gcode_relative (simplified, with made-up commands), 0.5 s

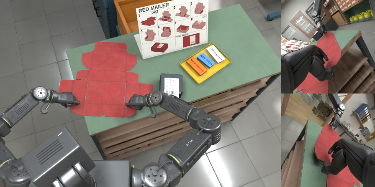R 485 -140 28, 5 20 -98, 22 96 20, 15, tips 13 19 93, 14 56 92, 5 36 62, -8 34 56, -18 33 50. L 500 172 28, 3 -21 -98, -13 97 -22, 11, tips 14 -22 91, 15 -55 92, 5 -36 62, -8 -34 56, -18 -33 50. Base. Camera -29 -146 1246, 44 -3 -90, -1 -100 2

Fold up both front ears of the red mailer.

T1 G91 G1 X-1.7 Y-27.0 Z-8.5 A1.7 B-0.3 C0.0 S6.9
T1 M100 (thumb) 0.8 1.2 -1.4
T2 G91 G1 X1.4 Y21.6 Z5.4 A-1.5 B-0.4 C-0.1 S6.7
T2 M100 (thumb) 0.1 -2.0 -0.6
